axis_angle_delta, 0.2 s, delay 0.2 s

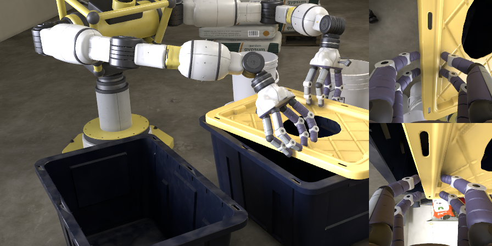R 1160 50 409, 64 5 -76, 1 100 7, 60, tips 29 -42 235, 29 43 235, -29 41 235, -29 -42 235. L 926 508 383, 10 -31 -95, -1 -95 31, 61, tips 29 43 235, 29 -44 235, -29 -44 235, -29 44 235. Camera 2200 -1344 1226, -71 59 -39, 65 76 -5

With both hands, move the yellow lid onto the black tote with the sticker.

right position: 0.0 -0.1 -0.2; rotation: -0.96 0.27 -0.13 0.2; gripper: 4.0; thumb: 0.0 1.7 -0.5; index: 0.0 -2.4 -0.7; middle: 0.0 -2.3 -0.7; ring: 0.0 2.3 -0.7
left position: 0.0 0.0 -0.1; rotation: 0.96 -0.26 0.05 0.1; gripper: 4.3; thumb: 0.0 -1.2 -0.2; index: 0.0 1.5 -0.3; middle: 0.0 1.5 -0.3; ring: 0.0 -1.4 -0.3
